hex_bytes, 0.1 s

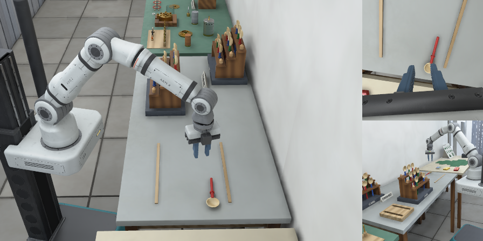R 73 929 1040, -1 100 3, 96 0 28, 30. Base. Camera 1969, 0 60 80, 100 0 0

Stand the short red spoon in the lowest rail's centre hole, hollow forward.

72484F8927F48B889DBAE800800800
